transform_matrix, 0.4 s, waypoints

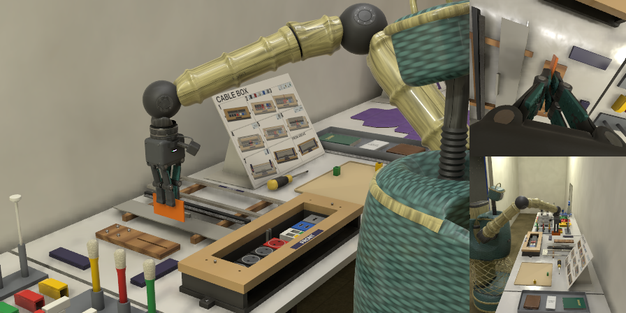R 662 209 134, 0 -1 -100, -27 96 -1, 3. Base. Camera -621 964 698, 77 -57 -30, -60 -80 -2
matrix: -0.962 -0.272 0.000 0.662 -0.272 0.962 -0.006 0.209 0.001 -0.006 -1.000 0.134; gripper: 0.003
base: 0.000 0.000 0.000

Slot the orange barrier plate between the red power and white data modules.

matrix: -0.962 -0.272 -0.007 0.561 -0.272 0.962 -0.006 0.108 0.008 -0.004 -1.000 0.146; gripper: 0.000
